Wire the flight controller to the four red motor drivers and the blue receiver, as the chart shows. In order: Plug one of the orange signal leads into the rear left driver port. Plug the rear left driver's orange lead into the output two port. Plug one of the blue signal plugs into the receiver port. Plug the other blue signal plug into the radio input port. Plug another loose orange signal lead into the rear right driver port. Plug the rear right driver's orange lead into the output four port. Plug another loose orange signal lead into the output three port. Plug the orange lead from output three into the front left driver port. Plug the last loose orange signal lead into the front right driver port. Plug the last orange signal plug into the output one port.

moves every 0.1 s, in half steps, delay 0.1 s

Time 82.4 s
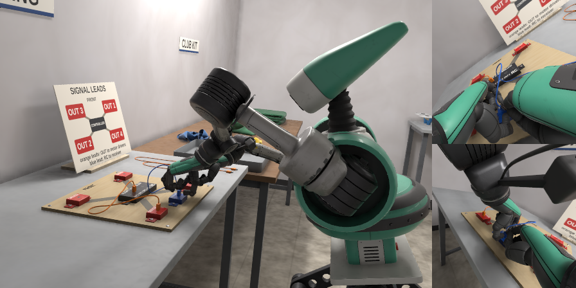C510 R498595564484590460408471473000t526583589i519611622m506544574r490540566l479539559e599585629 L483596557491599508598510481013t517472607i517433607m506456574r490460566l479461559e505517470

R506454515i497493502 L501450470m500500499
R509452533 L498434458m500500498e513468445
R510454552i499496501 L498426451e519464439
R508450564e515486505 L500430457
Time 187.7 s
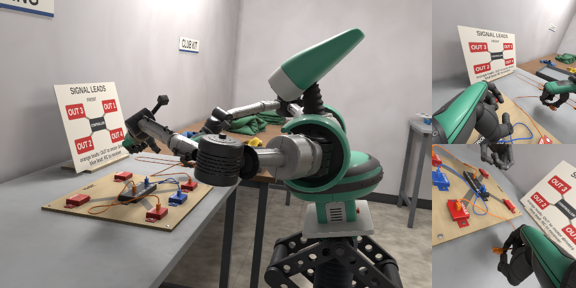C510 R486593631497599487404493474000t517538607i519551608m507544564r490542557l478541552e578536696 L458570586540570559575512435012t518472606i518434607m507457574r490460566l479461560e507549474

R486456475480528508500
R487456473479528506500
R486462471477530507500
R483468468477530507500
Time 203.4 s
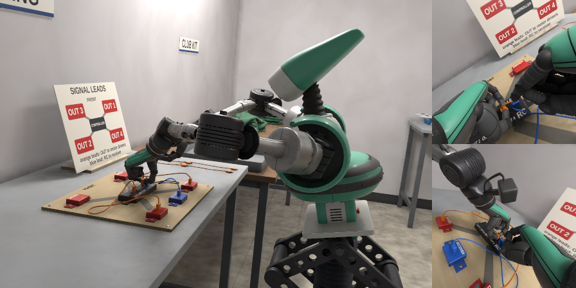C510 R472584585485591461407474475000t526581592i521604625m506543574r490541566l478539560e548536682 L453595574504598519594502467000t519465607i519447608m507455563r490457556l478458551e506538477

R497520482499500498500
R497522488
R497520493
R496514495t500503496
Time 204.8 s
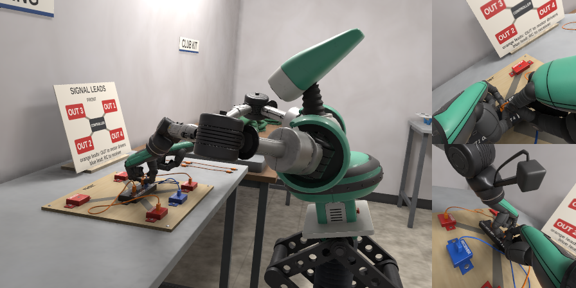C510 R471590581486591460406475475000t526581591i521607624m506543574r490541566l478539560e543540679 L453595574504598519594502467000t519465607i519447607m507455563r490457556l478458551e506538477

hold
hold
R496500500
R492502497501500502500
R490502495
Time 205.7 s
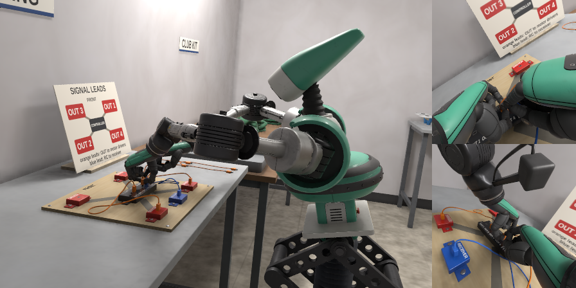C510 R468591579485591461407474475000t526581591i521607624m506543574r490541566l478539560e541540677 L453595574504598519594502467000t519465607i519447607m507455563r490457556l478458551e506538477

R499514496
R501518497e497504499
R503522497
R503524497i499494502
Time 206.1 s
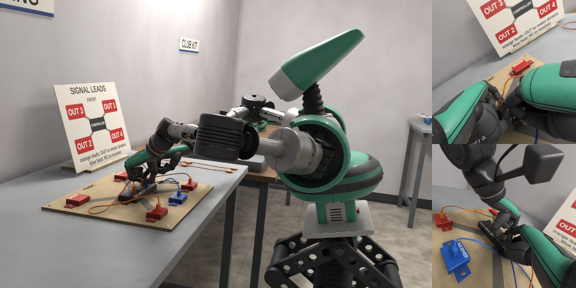C510 R468593579484591460407473475000t526581591i522609623m506543574r490541566l478539560e541541676 L453595574504598519594502467000t519465607i519447608m507455563r490457556l478458551e506538477

R503526497i498490504
R502524499i497486504
R504524499
Ri497483505
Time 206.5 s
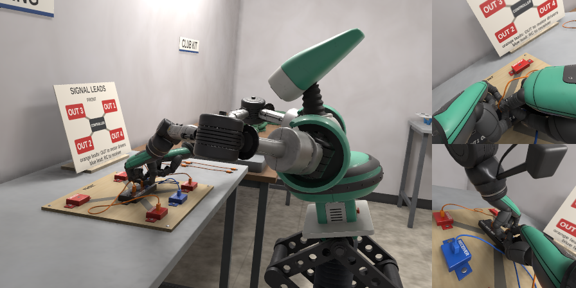C510 R468595579482590460407471476000t526581591i522610623m506543574r490541566l478539560e541544677 L453596574504598518594502467000t519465607i519446608m507455563r490457556l478458551e506538477

Ri497482505
hold
Ri497483505 Lt502475482i505522483
hold
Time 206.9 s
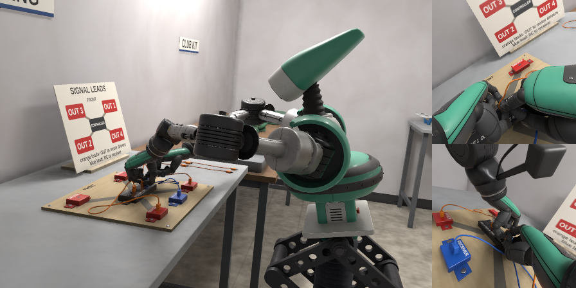C510 R468595579481589459408470476000t526581591i521608623m506543574r490541566l478539560e541544677 L453596574504598518594502467000t519465607i519446608m507455563r490457556l478458551e506538477

Ri497484504
Lt502475482i505522483
R505526496i498484505 Lt501482489i503515489m500500502r500501502l500501501
R505528496 Lt500496495i501500496m500501507r500502506l501502505
R506528498i499485505 Lt499506499i499489499m500502508l500501506
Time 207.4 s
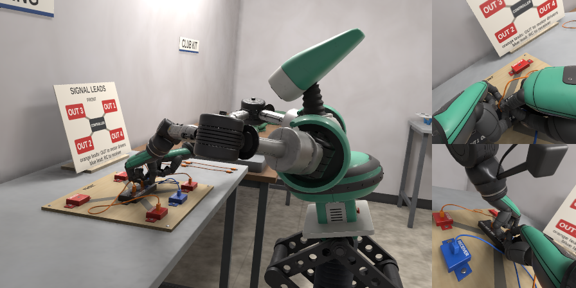C510 R468595579481589459408469476000t526581591i521608623m506543574r490541566l478539560e541545677 L454596574504598518594502467000t519464608i519446608m507456564r490458557l478459551e506538477

Ri499482505 Lt499509499i498488499m500501508r500501507l501502507
R504518499i500482505 Lt499510501i498488501m499500505r500501505
R504508499 Lt500504500i499496500r500501503
R504496499 L497494497l500500501
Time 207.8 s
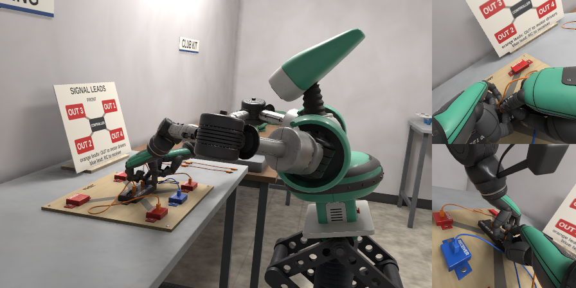C510 R468594579482590459408470476000t526581591i522607623m506543574r490541566l478539560e541544677 L454596574504598518594502467013t517473607i517433607m506457574r490460565l479461559e506538477

R504482500i498484505 L497484493t500499500i500502500r500500501
R509470507i498489503 L495470483
R510460515i499496501 L492462473
R508458531i500503499 L490464469
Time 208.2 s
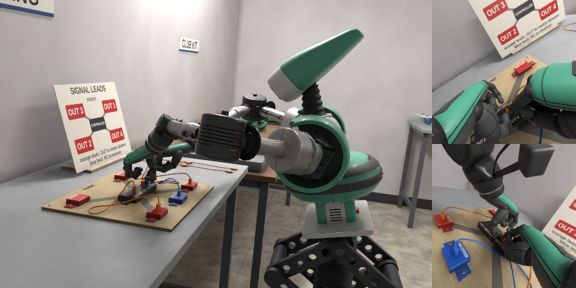C510 R469590580485591460407473475000t526579593i520599626m506543574r490541566l478539560e542541677 L453591571504598519594502467012t517472607i517434608m506457574r490460566l479461560e507538475

R507462545i501505499 L492472473
R506472547i501504499e538478526 L496484484
R505480539e531482520
R502490521
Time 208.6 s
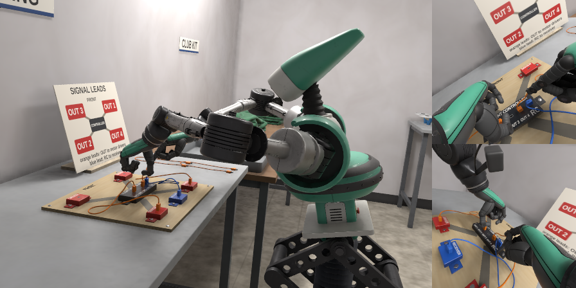C510 R470583589485591461407474475000t526581591i521607624m506543574r490541566l478539560e549535682 L451586567504598518594502467012t517472607i517434608m506457574r490460566l479461560e510537472

R500498506
hold
hold
R502498510500506500500t496475512i494493502 L501494502500496496500
R504498520501512497500t491446516i494488502 L503488503501490491500
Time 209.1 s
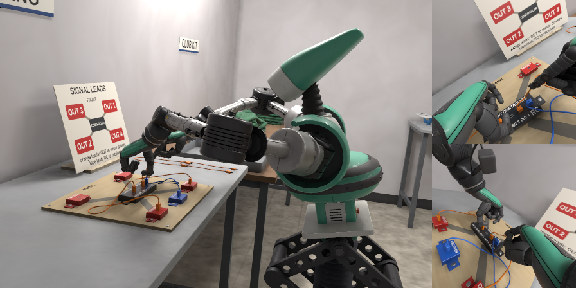C510 R470582590485591461407474475000t526581591i521607624m506543574r490541566l478539560e551534683 L451586567504598518594502467012t517472607i517434608m506457574r490460566l479461560e510537472

R506500536500522496500t492450513i496489501 L507478506501484487500e495478515
R508502548500528494500t495468505i499489499 L507468506504478483500
R509500556501534491500i499490492 L507464508505474479500
R510500558501536491500i500488485 L511466511504472477500
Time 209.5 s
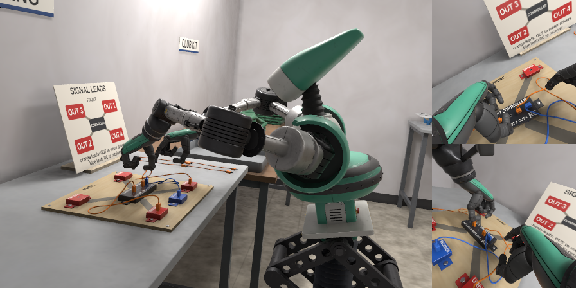C510 R471582598482591463403477489023t518531606i515593625m506543574r490541566l478539560e555535686 L452582568511597521597494478012t517472607i517434608m506457574r490460566l479461560e509534474

R510502558501536491500i501489484 L516470513504472477500
R511502560503536490500i502490490 L519474516504472477500
R511500560503536490500i502489496e518492508 L523478519503472475500
R508500559503538490500i501490499e517488506 L523480521503472475500e494484517
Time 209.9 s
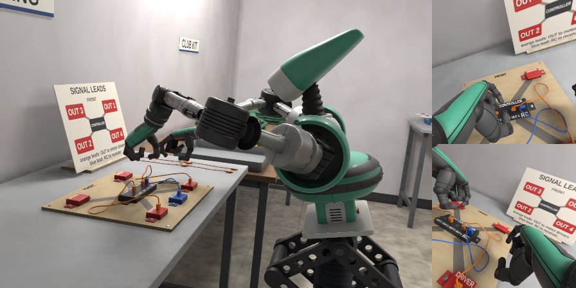C510 R473582611480593469402484515018t517527607i516577608m506543574r490541566l478539560e560535689 L456576571522593528597477498012t517472607i517434608m506457574r490460566l479461560e507530479

R508500559501536491500t500499500i501495500e515490505 L526480522504472477500e494484522
R509504561503536490500t500499500i500496500 L525484520504472477500
R509498561503536490500t500501500 L524478523504472477500
R510500558503538490500t500502498i501495498m500500499r500500499l501501499 L527482519504472477500
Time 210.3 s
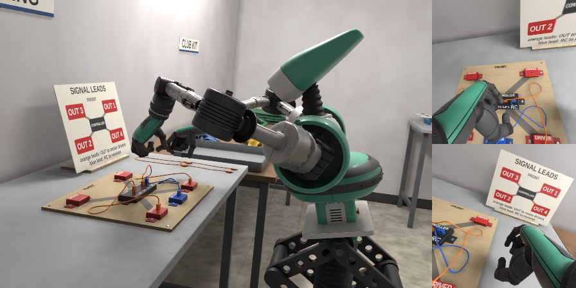C510 R475583624478594475409490541014t518527607i517568608m506543574r490541566l478539560e564534691 L462571576532588536590460517012t517472607i517434608m506457574r490460566l479461560e505527484

R508500559502538493500t500501500i500499500m500500501r500499500 L527480519506472476500
R508500559501536491500m500500501 L525480520506472476500
R509500561503536490500t500499501r500500501 L525482520504472477500
R509500561503536490500i500501500 L525484520504472477500
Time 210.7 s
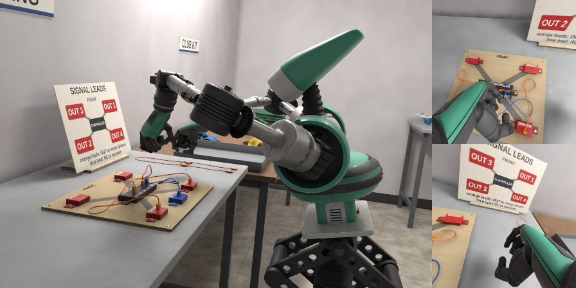C510 R477583637478596481423495564011t517528606i518565607m506543574r490540566l479539559e566534692 L467567580538580547576445533012t517472607i517434608m506457574r490460566l479461560e504525488

R508500559501536491500 L522490517504474477500
R508500559501536491500e501490497 L518498512505476479500
R508500559503536490500 L511504506504482483500
R508500559503536492500 L505508502502488488500
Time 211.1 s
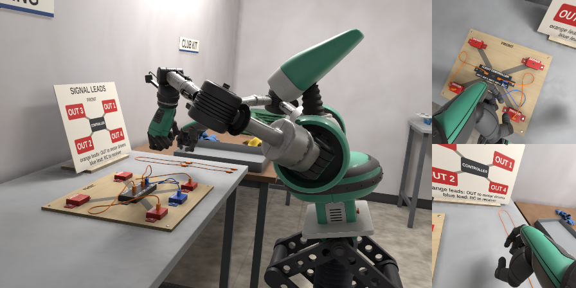C510 R479583650481597488443499582012t517528607i518566608m506543575r490540566l479540559e567533692 L472565584540572557558433545012t517472607i517434608m506457574r490460566l479461560e503524490

R508504559503536490500 L502508499
R509502561503538490500
R509500561501538491500 L500500500500500500500
R508498559501536491500
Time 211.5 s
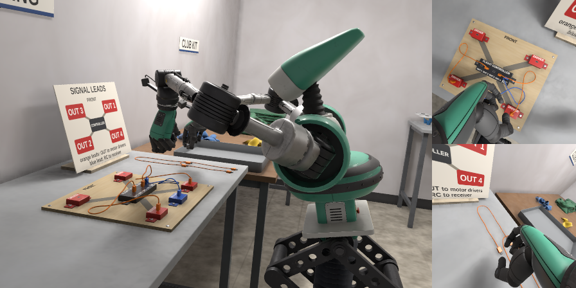C510 R481584663485599494467501594012t517528607i518566608m506543575r490540566l479540559e566532691 L473566585540570559552429548012t517472607i517434608m506457574r490460566l479461560e503524491

R508500559503536490500
R508502559503536492500
R507506555502536493500
R506514547501536491500 L500498500
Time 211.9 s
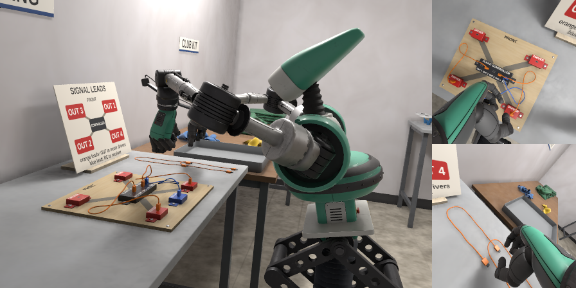C510 R483584676490599498494502600012t517528607i518566608m506543575r490540566l479540559e565533691 L473566585540570559552429548012t517472607i517434608m506457574r490460566l479461560e503524491

R504526531503536490500e471500486
R501536514503532492500e466502483
R500532506502524495500
R499524503501516497500
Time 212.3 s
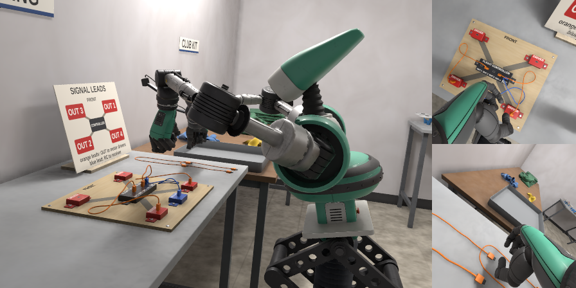C510 R484589684496600500520500598012t517528607i518566608m506543575r490540566l479540559e559533688 L473566585540570559552429548012t517472607i517434608m506457574r490460566l479461560e503525491

R500512500
R502504499500502500500
hold
hold
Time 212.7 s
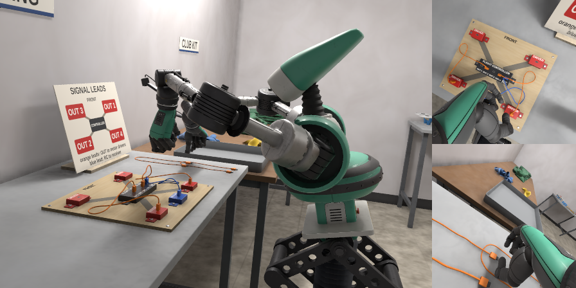C510 R484593684498600501527500596012t517528607i518566608m506543575r490540566l479540559e557535687 L473565585540570559552429548012t517472607i517434608m506457574r490460566l479461560e503525491

hold
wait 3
R497512499500498500500
R497526499500496500500
R497538499500494500500
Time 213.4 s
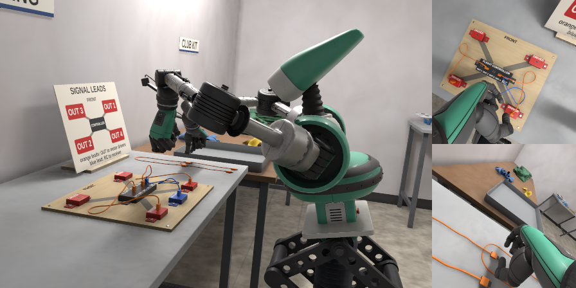C510 R483594684498600501526500597012t517528607i518566608m506543575r490540566l479540559e557535687 L473566585540570559552429548012t517472607i517434608m506457574r490460566l479461560e503525491

R496544500500494500500
R498540501500496500500
R500530500
R502520499
